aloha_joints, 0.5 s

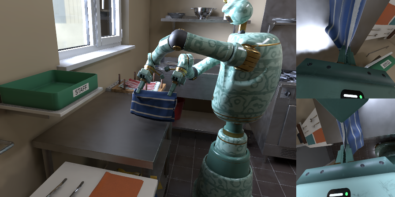R joints 57 -8 -66 99 69 -106 124, 388 193 1046, 29 51 -81, -1 -85 -53, 4. L joints 112 15 -126 85 111 -99 -86, 565 195 1044, 29 50 -81, 0 85 53, 4. Torso joints 387. Base. Camera 248 1286 1413, 22 -91 -34, -97 -24 3
[1.954, 0.257, -2.202, 1.483, 1.943, -1.720, -1.492, 0.03, 0.993, -0.142, -1.154, 1.732, 1.205, -1.846, 2.157, 0.03, 0.387, 0.000, 0.000, 0.000]

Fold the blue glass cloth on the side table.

[1.885, 0.188, -2.209, 1.420, 1.938, -1.884, -1.420, 0.02, 0.894, -0.081, -1.138, 1.778, 1.055, -1.611, 2.037, 0.01, 0.389, 0.000, 0.000, 0.000]
